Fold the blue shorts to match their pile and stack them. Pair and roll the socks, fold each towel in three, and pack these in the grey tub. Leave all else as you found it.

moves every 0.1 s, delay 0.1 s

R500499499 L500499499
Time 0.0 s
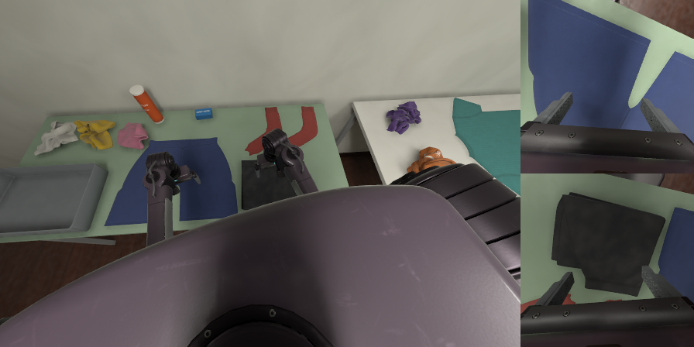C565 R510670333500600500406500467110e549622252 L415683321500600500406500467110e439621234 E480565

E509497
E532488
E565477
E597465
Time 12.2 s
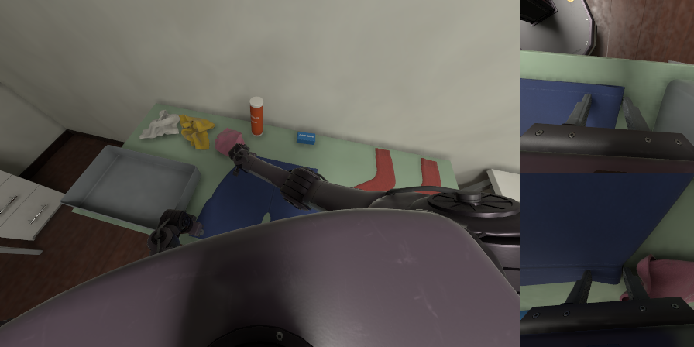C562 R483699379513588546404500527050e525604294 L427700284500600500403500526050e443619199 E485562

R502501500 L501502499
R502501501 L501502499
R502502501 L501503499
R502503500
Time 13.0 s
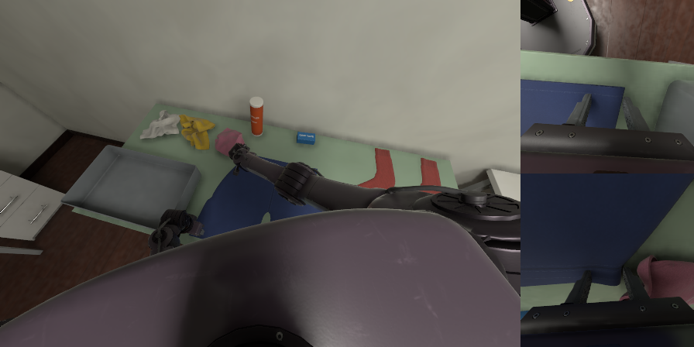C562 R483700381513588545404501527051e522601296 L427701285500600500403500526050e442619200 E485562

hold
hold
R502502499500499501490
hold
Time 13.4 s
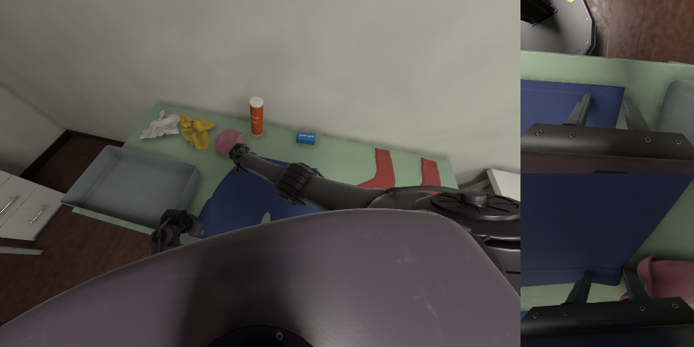C562 R483700380513588546404500526051e523602296 L427701284500600500403500526050e442619200 E485562

hold
hold
hold
R502502499500500501509
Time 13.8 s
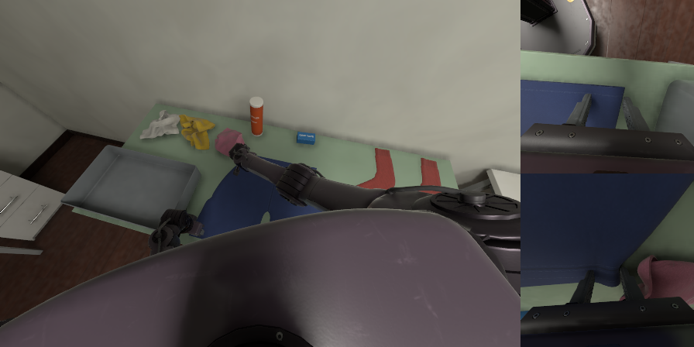C562 R483700380513588545403500526041e523602296 L427701284500600500403500526050e442619200 E485562

hold
hold
hold
hold
hold
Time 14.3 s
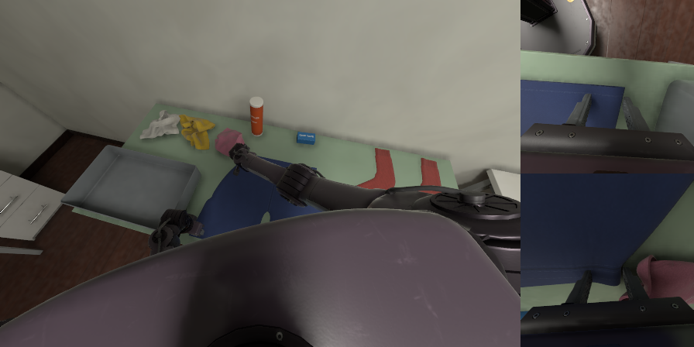C562 R483699380512588546403500526050e523602296 L427701284500600500403500526050e442619200 E485562

hold
R503502499500500500490 L501502499500500500490
R503503499500500500490 L501502499500500500490
R503503499500500500490 L501502499500500501490
L500502499500500501490
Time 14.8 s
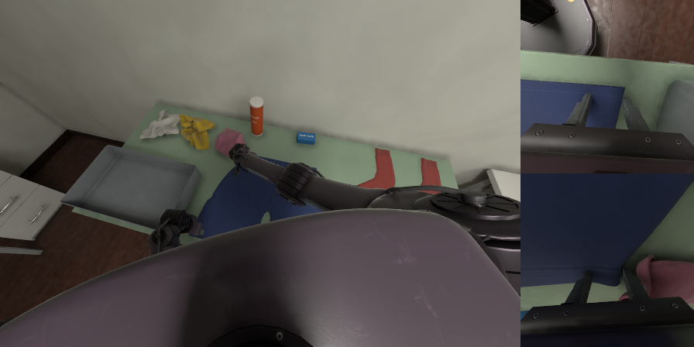C562 R483700381513588546403501526050e522601296 L428701284501600500403501526041e443619200 E485562

R503503499500500501490 L499502499500500501490
R502503499500500501490 L499502499500500501490
R502502499500500501490 L499502499500500501490
R502502499500500501490 L499502499500500501490
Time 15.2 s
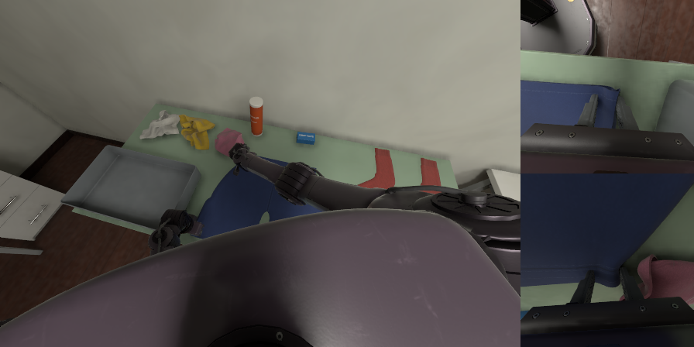C562 R482700381513588546403500526037e522602296 L427701285500600500403500526023e442619200 E485562

R502503498500500501490 L499502499500500501490
R502503499500500500490 L499502499499500500490
R502503498500500500490 L500502498499500500493
R502503498500500501490 L500502499500500500494
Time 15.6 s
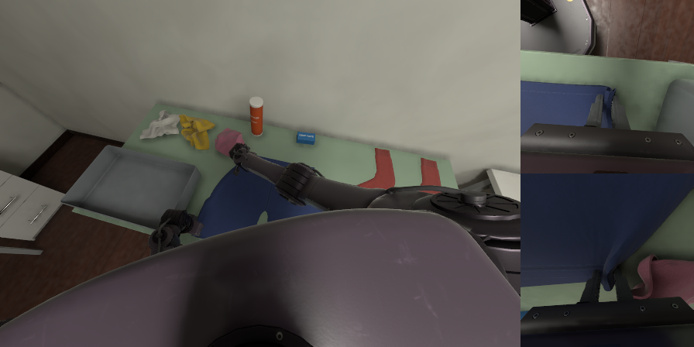C562 R483700381513588546403501526015e522601297 L427701285500600500403500526011e442619201 E485562

R502503498500500501493 L500502498500500501494
R502503498500500500493 L501502498500500501494
L500502499500500500495
R503503498 L500503499
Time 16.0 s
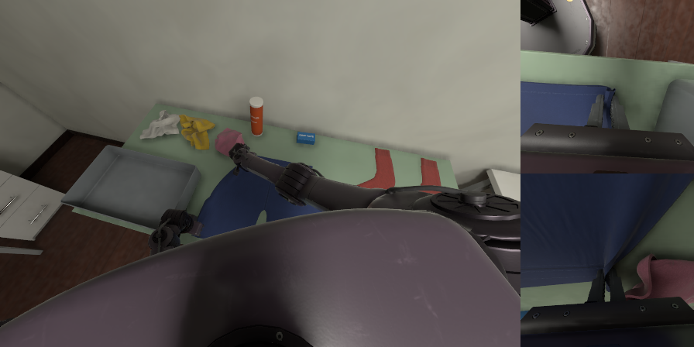C562 R482699381513588546404500526007e522601297 L427701285500600500403500526010e442619200 E485562

hold
R503502498
L500502498
R503503498
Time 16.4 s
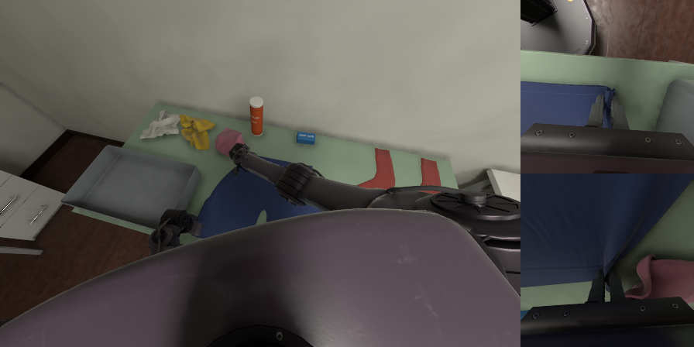C562 R483699381513588546403500526007e523602296 L427701285500600500403500526011e442619200 E485562

hold
R503503498
hold
hold
hold
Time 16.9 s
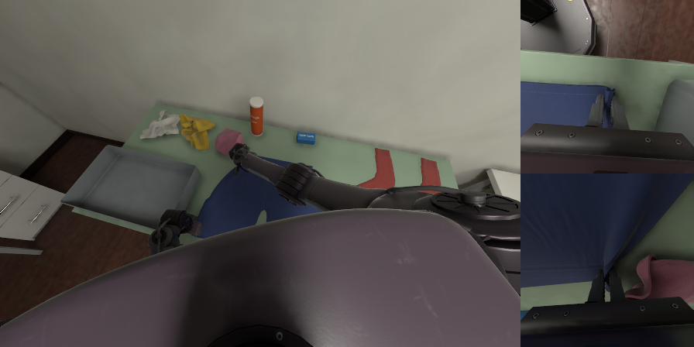C562 R483699381513588546403500526007e522602296 L427701285500600501403500526011e442619200 E485562

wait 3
L501503498
hold
R503502498
L501502498
R503503498
hold
R503503498
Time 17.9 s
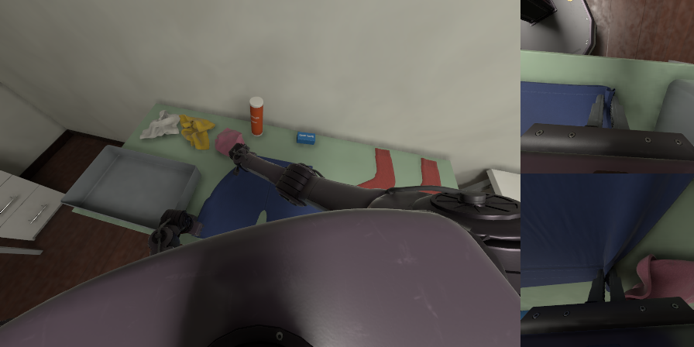C562 R483699381513588546403500526007e523602296 L427701285500600501403500526011e442619200 E485562

hold
hold
L500503499
hold
L501502498
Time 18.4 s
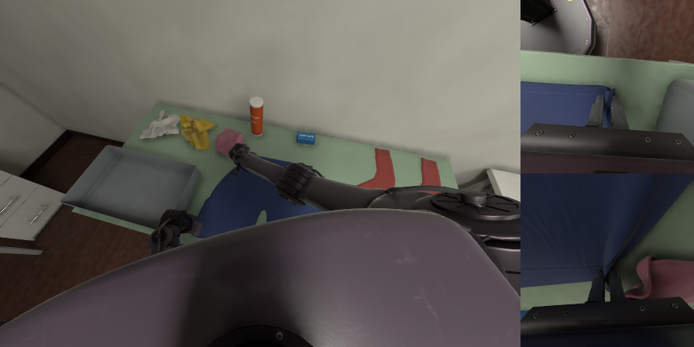C562 R482699381512588546403500526007e522602296 L427701285500600500403500526011e442619200 E485562

hold
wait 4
L500503499
hold
hold
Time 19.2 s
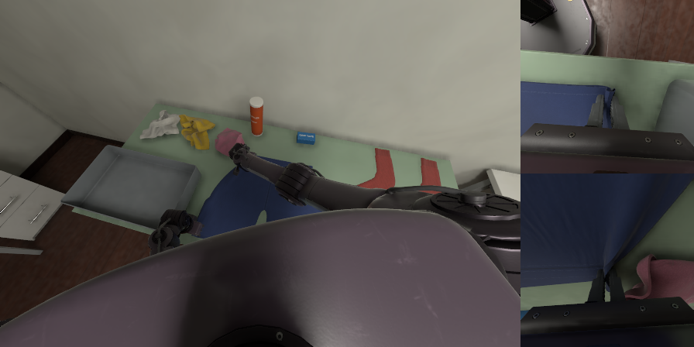C562 R483699381513588546403500526007e522602296 L427701285500600500403500526011e442619200 E485562

L500502498
hold
hold
hold
L501503499
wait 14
Le488500502
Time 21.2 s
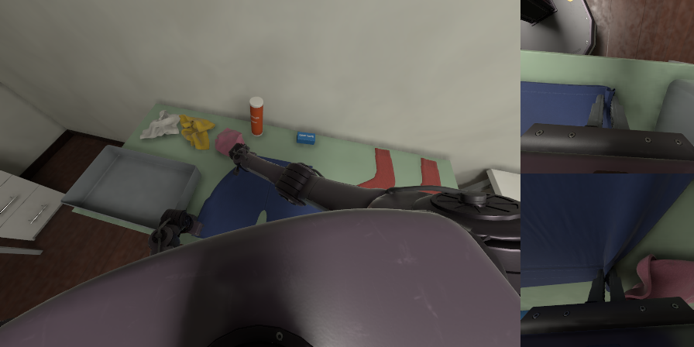C562 R483699381513588546403500526007e522602296 L427701285500600500403500526011e442619200 E485562

Le481500503
Le480500504
Le480500505
Le479499506
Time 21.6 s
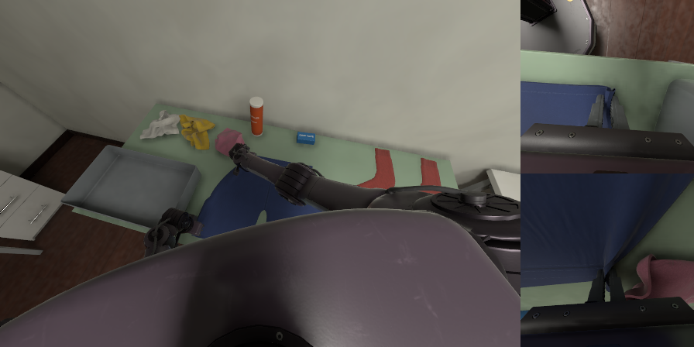C562 R483699381513588546403500526007e522602296 L427701285500600500403500526011e434619201 E485562

Le478498507
Le476497507
Le474497509
Le473496510
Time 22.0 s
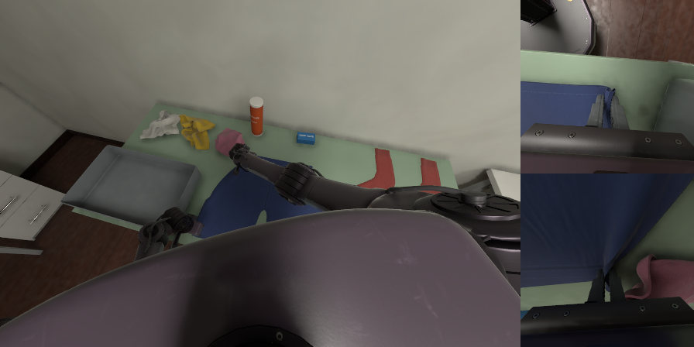C562 R483700381513588546403500526007e522602296 L427701285500600501403500526011e424618204 E485562

Le472494511
Le471492512
Le471491514
Le471490515
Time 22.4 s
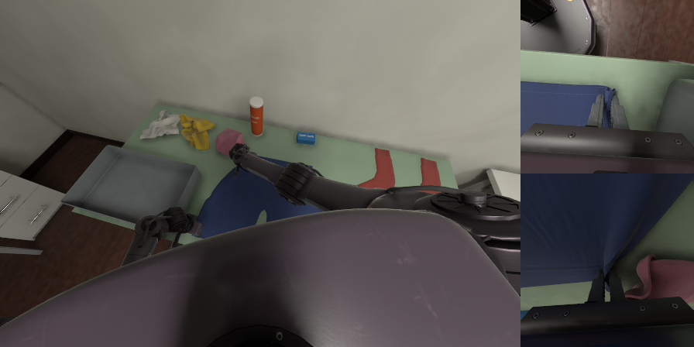C562 R483700381513588546403500526007e522602296 L428701285500600500403500526011e412614209 E485562

Le471489516
Le473488517
Le475487518
Le476486519
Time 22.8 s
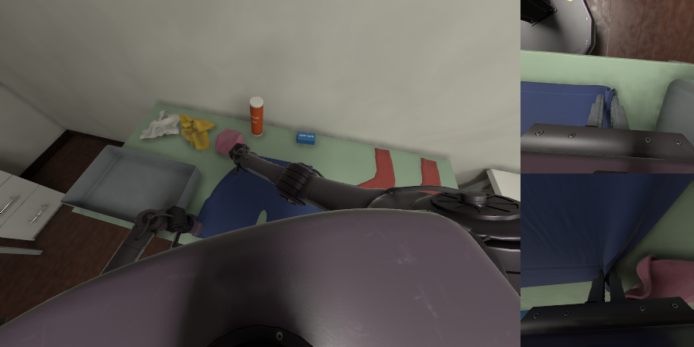C562 R483699381513588546403500526007e522602296 L428701285500600500403500526011e401609215 E485562

Le478486519
Le480486520
Le483485520
Le485485520
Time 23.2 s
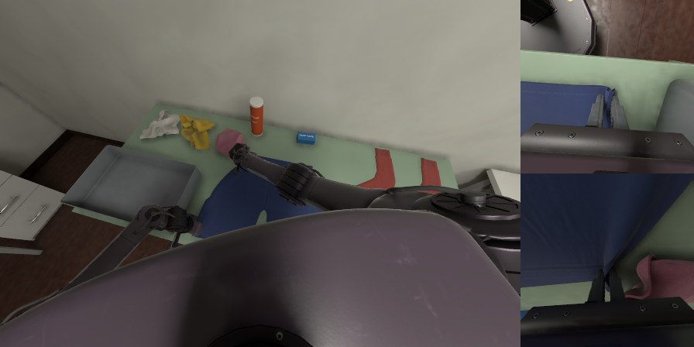C562 R483699381513588546404500526007e522602296 L428701285500600500403500526011e392602223 E485562

Le486486520
Le488487520
Le490486520
L500502499e491486521
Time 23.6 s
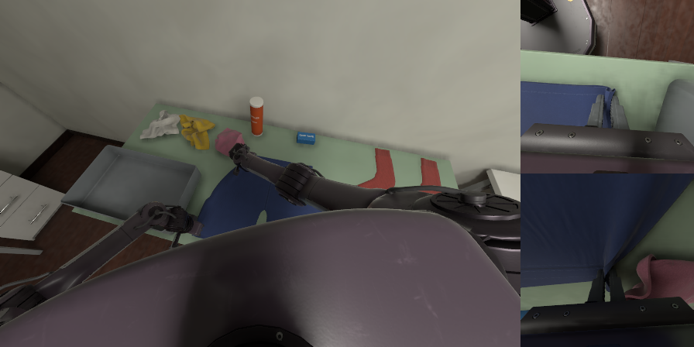C562 R483699381513588546404500526007e522601296 L428701285500600500403500526011e386596231 E485562

R503501498 L501497498e493489515
R504498497499500501500 L503490498e495493507
R506495497 L507480498
R507490497 L510472497499500500500
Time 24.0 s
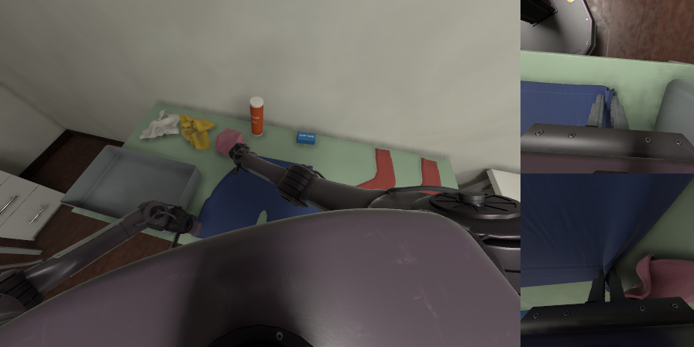C562 R484699380512588545403500526006e527605293 L429698283500600500403500526010e383591234 E485562

R507487497500500500490 L512468496499500501500
R506486497500500501500 L513468496500501502500
R506485498500501502500 L514470496501502503500e499495511
R506486498501502503500 L516471497501503504500e502498515
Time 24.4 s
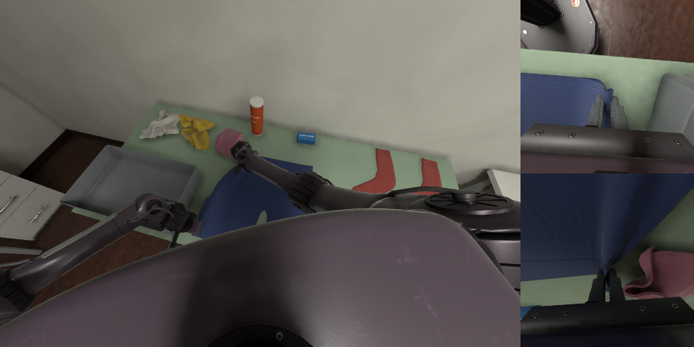C562 R485693379511589545404499526006e534610291 L433684282498600500404498527010e382589235 E485562

R506487498501501504500 L518471496501503504500e505499520
R507487498501501504500 L519473495500503504500e505497527
R506488498502501504500 L520475495501503504500e507492536
R505490498502500504500 L521477496501502504500e507480548
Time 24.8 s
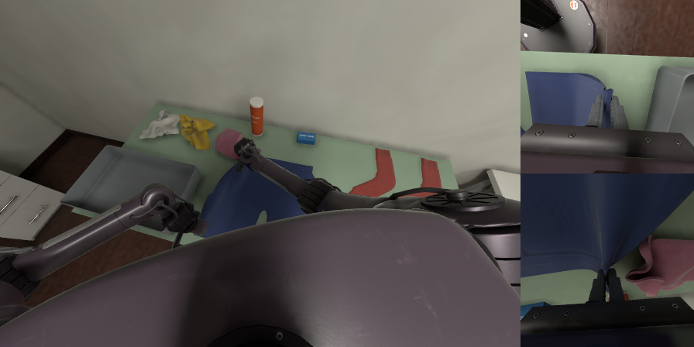C562 R487688378507589546404493528005e541613287 L441672281493600502405492531010e383587246 E485562

R505490499501500504500 L521478495501502504500e512469559
R506490498501500504500 L523479495501502505500e520462566
R506491498502500504500 L522481494501502505500e528463561
R506493498 L517485494500501504500e527472544
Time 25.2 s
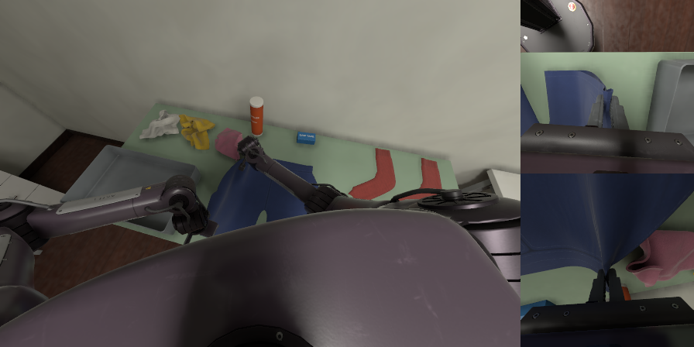C562 R489684378502588548405487528005e546616283 L450663279486599505407485534010e392572272 E485562

R504495498501500502500 L511490495500500503500e519483526
L505495497500500501500e509492511
hold
hold
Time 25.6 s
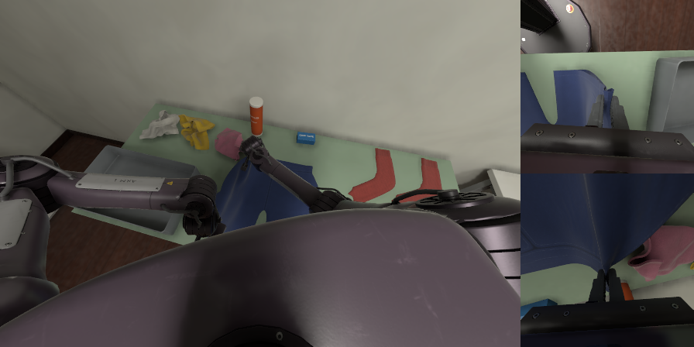C562 R490682377500587549405484528005e546616282 L453659278483598506408482535010e397568280 E485562

hold
hold
hold
L502500499
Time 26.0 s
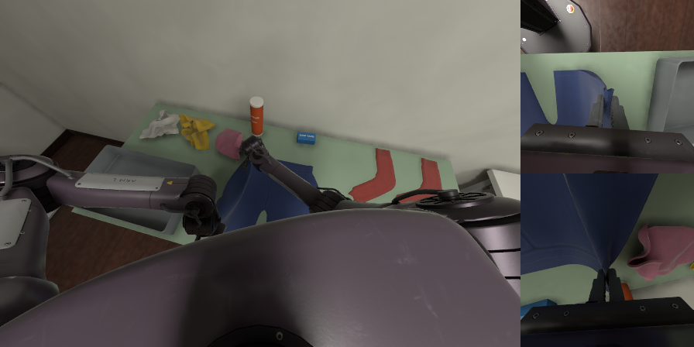C562 R490682377500587549405485528005e547616282 L454659278483598505408482535010e397568279 E485562

hold
hold
hold
hold
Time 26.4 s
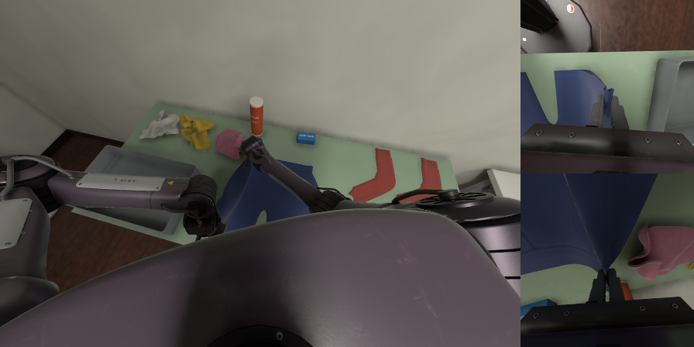C562 R490682377500587549405485528005e547616282 L454659278483598506408482535010e397568280 E485562

hold
hold
hold
hold
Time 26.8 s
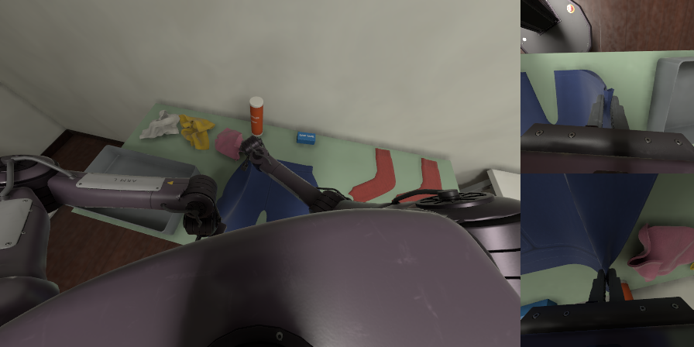C562 R490682377500587549405485528005e547616282 L454659278483598506408482535010e397568280 E485562

hold
hold
hold
hold
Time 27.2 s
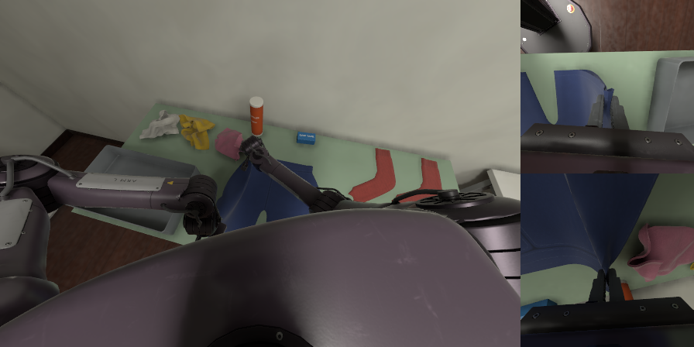C562 R490682377500587549405485528005e547616282 L454659278483598506408482535010e397568280 E485562

hold
hold
hold
hold
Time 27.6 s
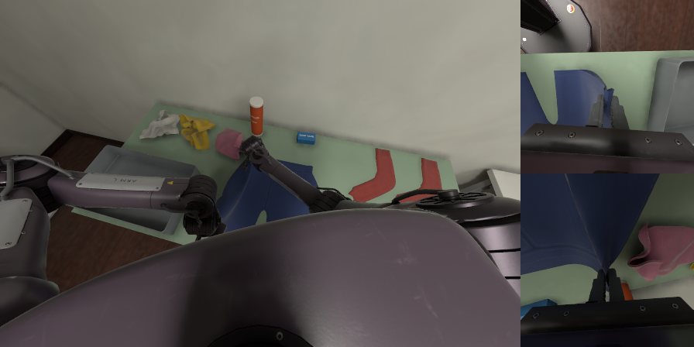C562 R490682377500587549405485528005e547616282 L454659278483598506408482535010e397568280 E485562

hold
hold
hold
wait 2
B498497501
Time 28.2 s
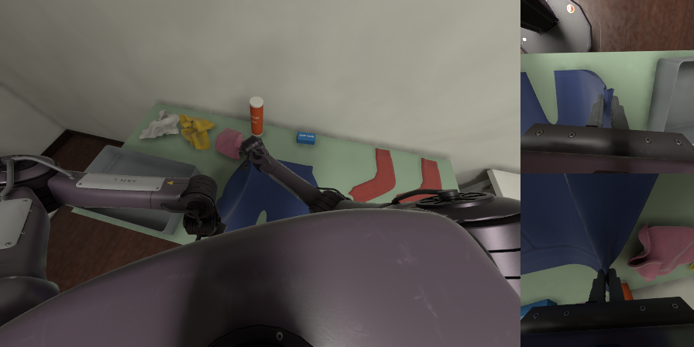C562 R490682377500587549405485528005e547616282 L454659278483598506408482535010e397568280 E485562

B495490504
B490480508
B485470512
B480461515
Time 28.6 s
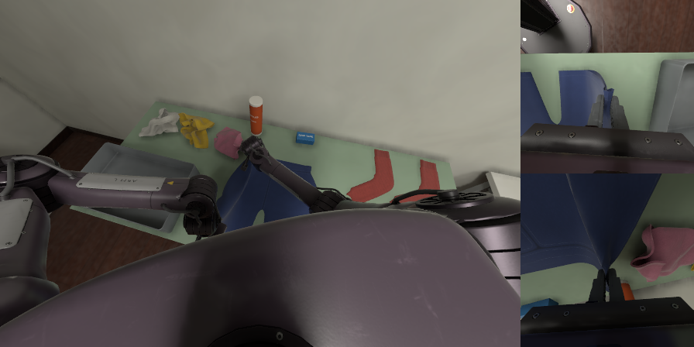C562 R492682377501587549405485528005e549616281 L455660277484599505408483535010e400568279 E485562

B477455517
B474449519
B472445521
B471442523
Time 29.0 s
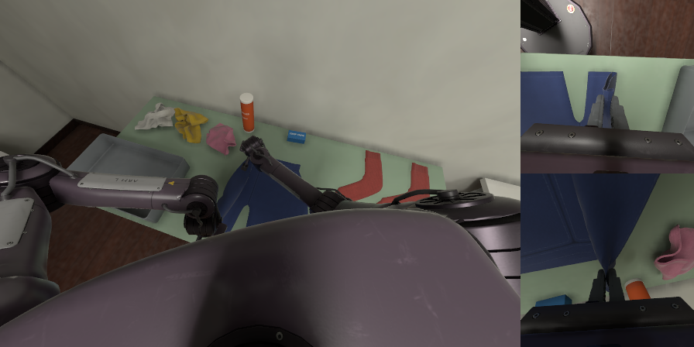C562 R491682377500587549405485528005e547616282 L454659277483598506408483535010e398568280 E485562

B471441523
L501499499 B471441523
B472444522
B473447521
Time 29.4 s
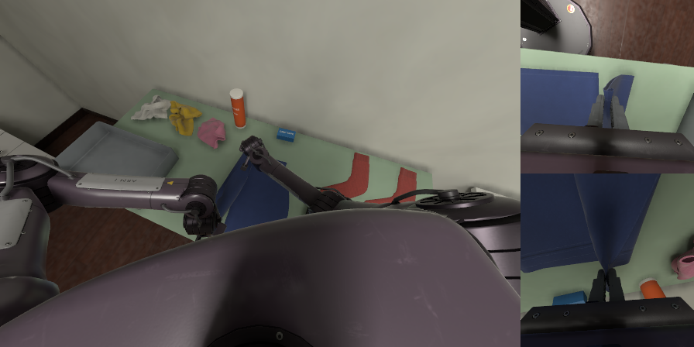C562 R490682378500587549405484528005e546616282 L454659278483598506408482535010e397568280 E485562

B476452518
B479459516
B483467513
B487475510
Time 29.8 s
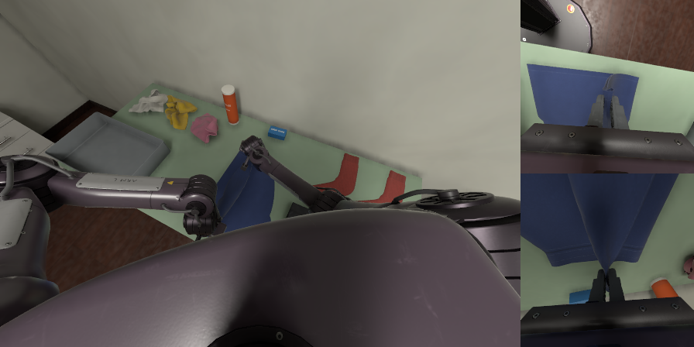C562 R490682378500587549405484528005e545616282 L453659278483598506408482535010e396568280 E485562

B492483507
B496493503
hold
hold
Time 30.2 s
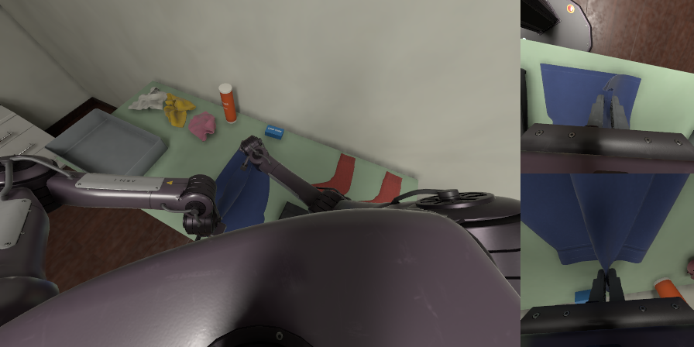C562 R490682378500587549405484528005e545616282 L453659278483598505408482535010e396568279 E485562

hold
hold
hold
hold
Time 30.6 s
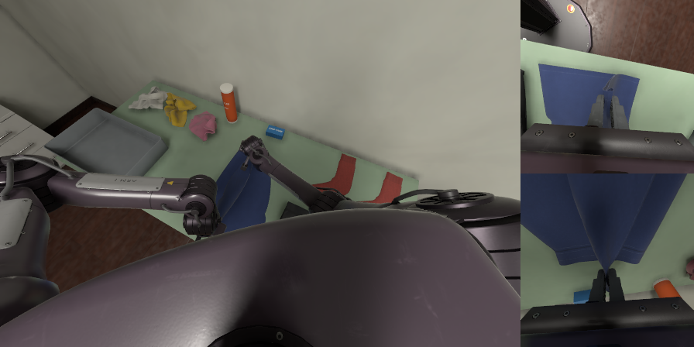C562 R490682377500587549405485528005e547616282 L454659277483598506408483535010e397568279 E485562

hold
hold
hold
hold
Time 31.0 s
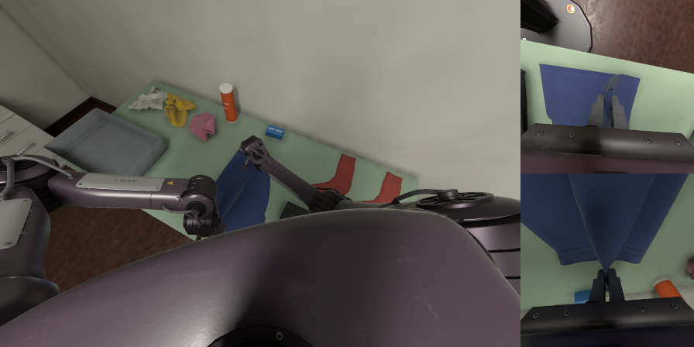C562 R490682377500587549405485528005e547616282 L454659277483598506408482535010e397568279 E485562

hold
hold
R503500498501500501500 L506504497e507498506
R506501498501500502500 L512509495500501500500e516496513
R508503499502499503500 L517514494500502500500e524495518
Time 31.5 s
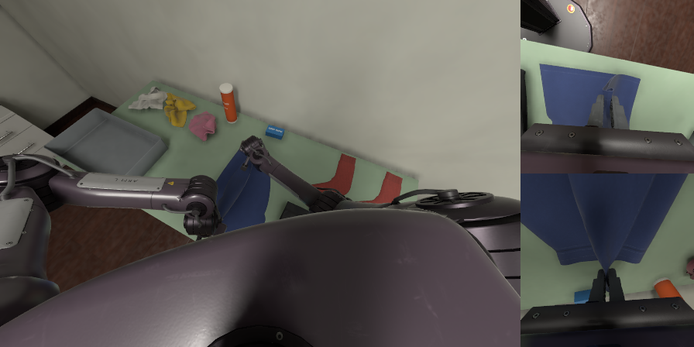C562 R491683377499587549405484528005e548617281 L455661277483598506408482535010e401568282 E485562

R509504499502499505500 L521517493500502500500e529498519
R509505498503499506500 L522519493501502500500e528507514
R508505498503499506500 L521520493501503499500e524513507
R508505498503499505500 L519521492500503499500
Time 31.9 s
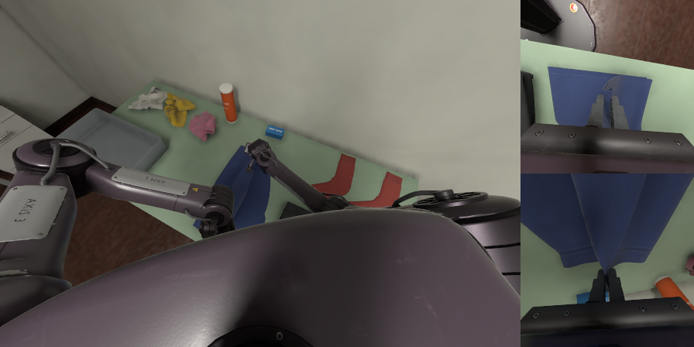C562 R494685377493585552406476526005e551619276 L464669274483598507409482538010e413570289 E485562

R508505498503498505500 L518522492500503500500
R507505499503498506500 L517523493501504501500
R506506499502498507500 L517523493501504501500
R506507498502497508500 L517523494501504501500
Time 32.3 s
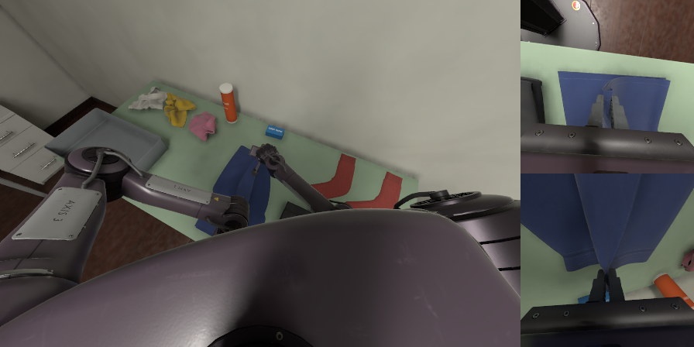C562 R498688377484582555408467523005e554620272 L472679272483598508412481543010e423579289 E485562

R506508497503497509500 L516523494501503502500
R506509498503498511500 L514524494503501505500e532518497
R506510499503497513500 L513524494504500507500
R505509498503496513500 L510522495505500509500
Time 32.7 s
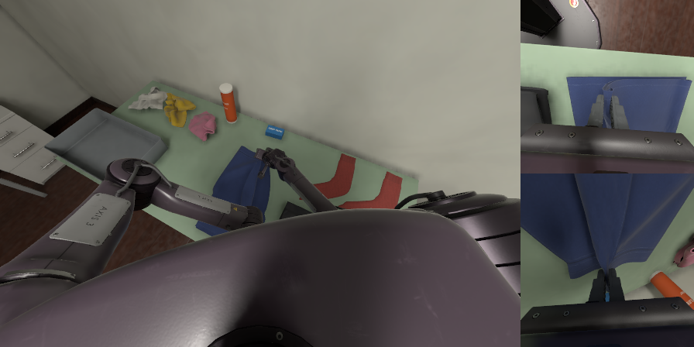C562 R500692376470576557414453518005e556621268 L478690269478597512414475545010e437588287 E485562

R505509497503496511500 L508518496506500510500e536523484
R503506498502497508500 L505512497505500510500e530519484
R501503498502498505500 L502506498504500508500e522512488
R500500499501499503500
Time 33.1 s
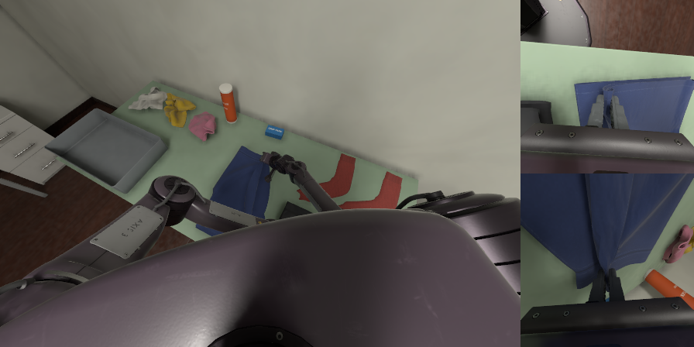C562 R501695376456569558421440511005e557621268 L481697268464592518419460543010e450596280 E485562

L500500499
hold
L499500499
hold
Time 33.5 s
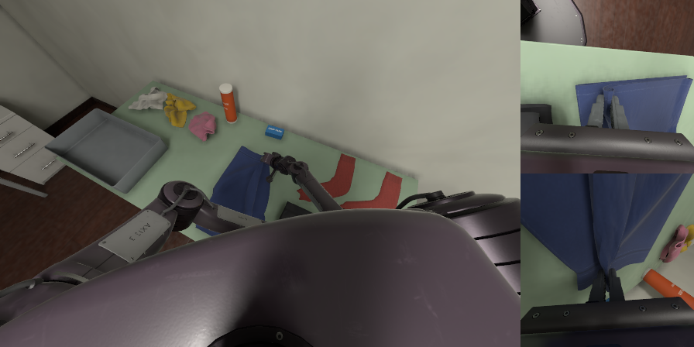C562 R502696376455568558422439511005e558621268 L481698268463591519420458542010e451596280 E485562

hold
R499499499
R498499499 L498500499
hold
hold
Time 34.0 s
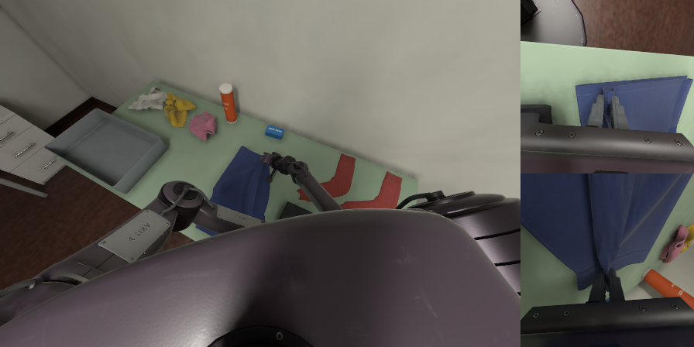C562 R501696376455568558422439511005e557621268 L481698268463591519420458542010e450596280 E485562

hold
hold
R499500499499501496523 L500499499500500499518
R500501499497503493500 L500500499499500497500e489502500
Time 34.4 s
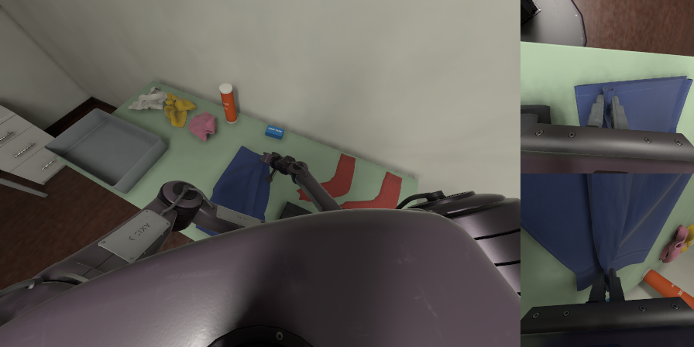C562 R501696376457569558420441512005e557621268 L481698268463591519420458542010e450596280 E485562

R500501499496505490500 L500501498498500496500e482503500
R500502498494506488500 L500501498497501495500
R500501498493506487500 L501500498497501493500
R502501498493506487500 L502500498497500493500
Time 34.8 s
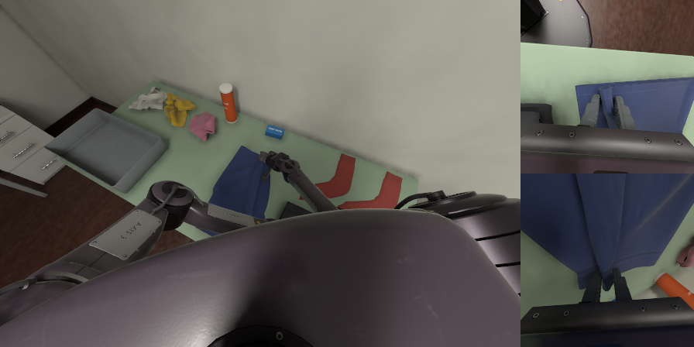C562 R501697376474580554413456523028e554621270 L482698268471594516417467544028e443596281 E485562

R504501497494507487500 L503501497496500493500e477499500
R504501497494507486500 L504501497496500492500
R505501496493507486500 L505501496495500491500e472501496
R507500494493507486500 L508501495495500490500e470503492
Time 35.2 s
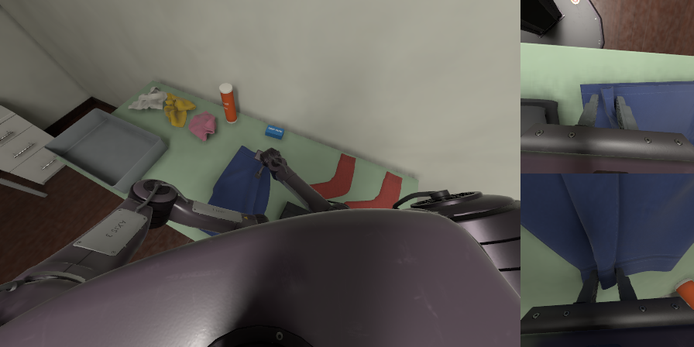C562 R504698375496588547409477536028e550619275 L484698267482598509414480546028e433596280 E485562

R511500493493507487500 L510501493495500489500e472503490
R515499492494506488500 L513500492495500489500e479501493
R519499489495505491500 L516500490496500491500e491501496
R521498488497503494500 L518498490497500494500
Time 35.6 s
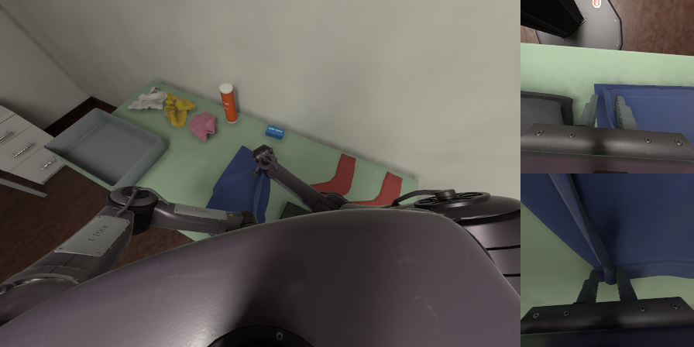C562 R510698371516591538411497545028e549617280 L490699264497600502412496547028e425597277 E485562

R517496489499501497500 L515495492498500497500
R511492492 L509491494
R505485494 L504485497
R503479494 L502481498
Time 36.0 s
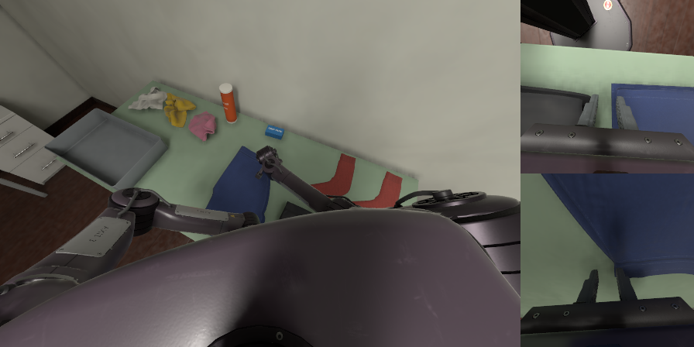C562 R515694368518591537411499546028e554619277 L493695262499600500412499547028e425597277 E485562

R501480495 L501482499
R500485496 L500486499
R499491498 L500492499
R499497498499501499500
